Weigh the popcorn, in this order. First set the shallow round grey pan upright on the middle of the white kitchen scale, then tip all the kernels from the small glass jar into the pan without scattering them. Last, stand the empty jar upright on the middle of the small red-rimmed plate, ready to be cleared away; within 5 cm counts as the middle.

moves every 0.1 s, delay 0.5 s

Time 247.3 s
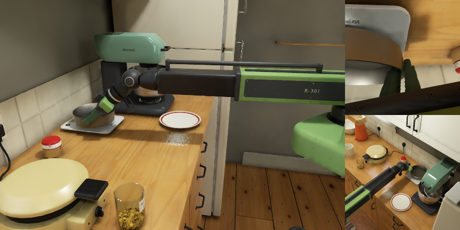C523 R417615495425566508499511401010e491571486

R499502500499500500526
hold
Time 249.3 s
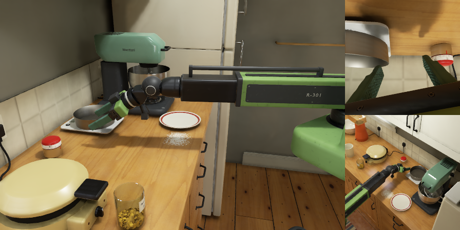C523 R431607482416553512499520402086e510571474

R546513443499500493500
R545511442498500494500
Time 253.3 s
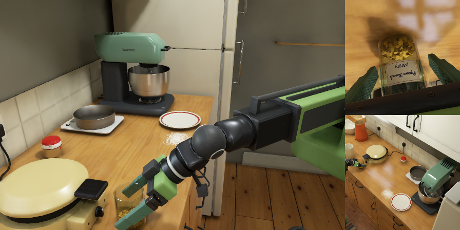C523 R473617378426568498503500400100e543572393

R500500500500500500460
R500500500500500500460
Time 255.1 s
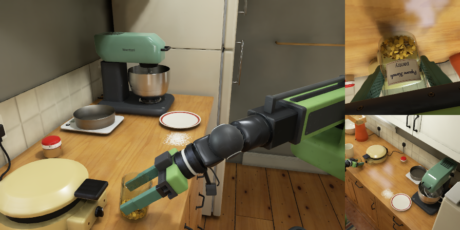C523 R476608379416554498503500400069e553572394

R500500510499501500500
R499500521497503499500
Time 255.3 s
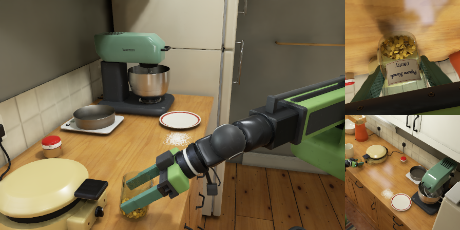C523 R476608378415553498502500400069e554572394

R499501539496505499500
R497502553494507498500
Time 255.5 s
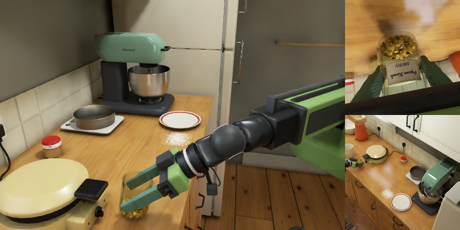C523 R476608378415553498502500400069e554572394

R495503564493509498500
R490502570492510498500
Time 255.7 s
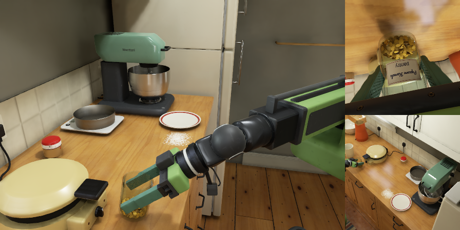C523 R476608379415553498502500400069e554572394

R483502572491511499500
R476501571490511499500
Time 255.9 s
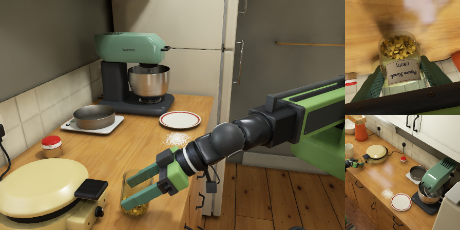C523 R476608382415553499501499400069e554572396

R468500567489512500500
R462499563488511501500
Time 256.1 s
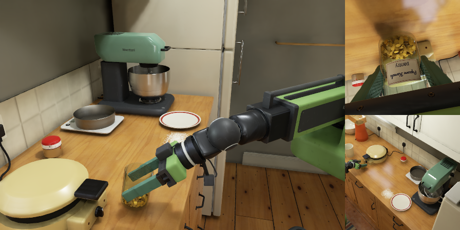C523 R475608393416554500496494400069e553572405

R456497560487511502500
R452497558486511502500
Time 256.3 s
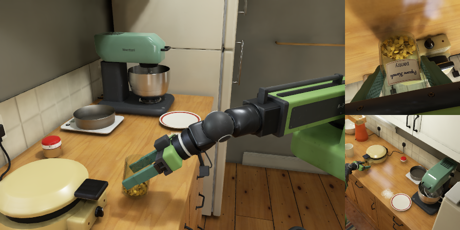C523 R473609405417555502490489401069e551572414

R449497555484512503500
R447497552483512503500
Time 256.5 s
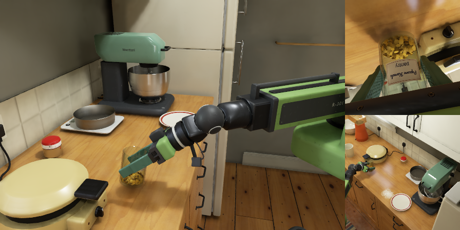C523 R468609416417556504484483403069e547572422

R445496549482512504500
R443494548482511505500
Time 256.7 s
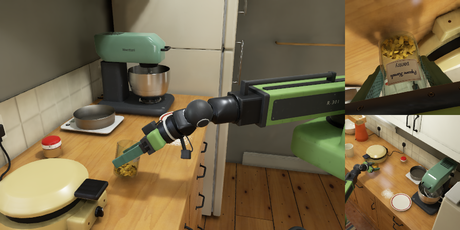C523 R461609426417556505478476405069e541571429

R442490547481511507500
R442486547480510508500
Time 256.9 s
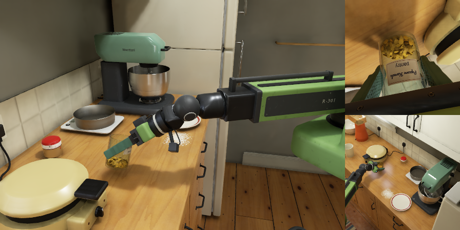C523 R453608435417555506473468409069e533571436

R444482547480510510500
R446480548480509511500
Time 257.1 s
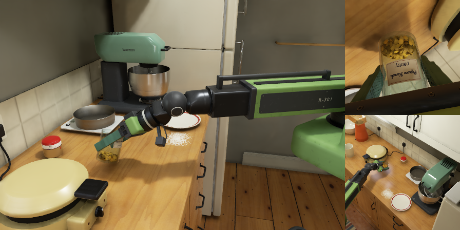C523 R444608443417555506467459415069e525571442

R450479552480508511500
R455481557481508510500
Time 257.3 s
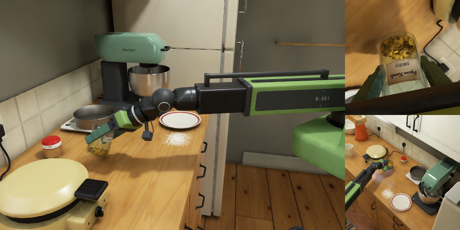C523 R435607450415553505464450422069e517571449

R463484562481507508500
R470487565482507507500
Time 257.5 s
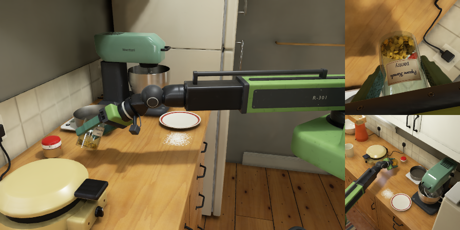C523 R426605458413550504462440430069e509571456

R476490565482506505500
R481493562482507504500
